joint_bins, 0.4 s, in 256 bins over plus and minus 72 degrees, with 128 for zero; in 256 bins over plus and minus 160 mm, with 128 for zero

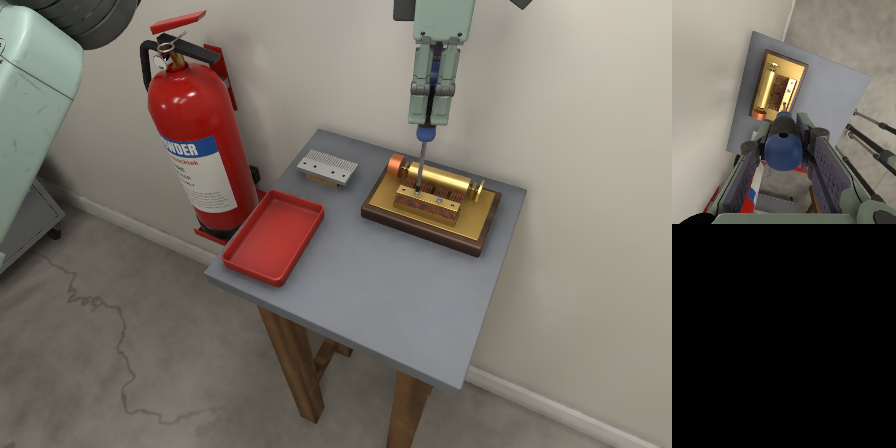R joints 14 117 86 71 65 102 5, 563 -460 225, 0 0 -100, -100 8 0, 31. Torso joints 616. Base. Camera 116 -397 547, 62 8 -78, 7 -100 -5

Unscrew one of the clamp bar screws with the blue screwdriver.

128 128 127 129 129 128 39 46 128 128 128 128
